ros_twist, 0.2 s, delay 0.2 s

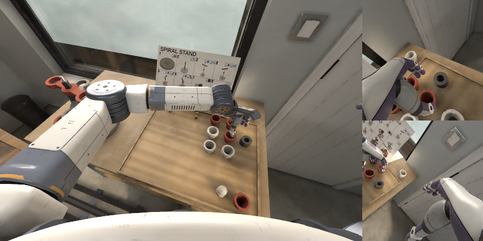R 304 -450 349, 0 0 -100, 100 0 0, 96, tips 15 -12 123, 21 106 124, 4 106 125, -13 107 122, -28 104 102. L 456 -242 114, -21 -17 -96, -67 74 1, 68, tips 15 -5 124, 23 -88 126, 6 -88 125, -10 -40 66, -21 -39 60. Base. Head 0 52. Camera 125 0 592, 62 0 -79, 0 -100 0

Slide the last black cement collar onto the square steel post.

right_twist: {linear: {x: 0.000, y: 0.000, z: 0.000}, angular: {x: 0.00, y: 0.00, z: 0.00}}
right_gripper: {position: 0.096}
right_thumb: {thumb_x: 0.000, thumb_y: 0.000, thumb_z: 0.000}
right_index: {index_x: 0.000, index_y: 0.000, index_z: 0.000}
right_middle: {middle_x: 0.000, middle_y: 0.000, middle_z: 0.000}
right_ring: {ring_x: 0.000, ring_y: 0.000, ring_z: 0.000}
right_little: {little_x: 0.000, little_y: 0.000, little_z: 0.000}
left_twist: {linear: {x: -0.008, y: -0.063, z: -0.033}, angular: {x: 0.01, y: -0.01, z: -0.02}}
left_gripper: {position: 0.068}
left_thumb: {thumb_x: 0.000, thumb_y: 0.000, thumb_z: 0.000}
left_index: {index_x: 0.000, index_y: 0.000, index_z: 0.000}
left_middle: {middle_x: 0.000, middle_y: 0.000, middle_z: 0.000}
left_ring: {ring_x: 0.000, ring_y: 0.000, ring_z: 0.000}
left_little: {little_x: 0.000, little_y: 0.000, little_z: 0.000}
cmd_vel: {linear: {x: 0.000, y: 0.000}, angular: {z: 0.00}}
head: {pan: 0.00, tilt: 0.00}
